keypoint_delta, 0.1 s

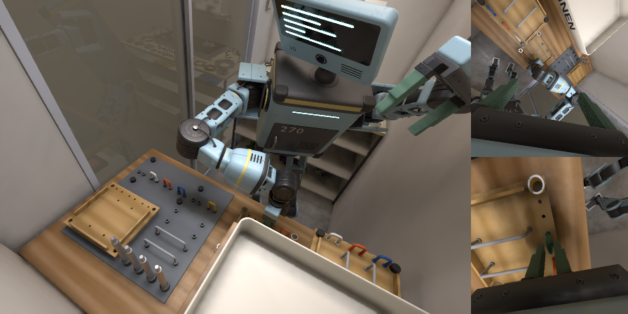R 199 719 418, -1 100 0, 49 1 87, 18. L 323 197 332, -43 90 -1, -89 -42 -17, 110. Base. Camera 780, 7 70 71, 100 -10 0

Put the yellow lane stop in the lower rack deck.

R474475507499500499499500499 L500500500
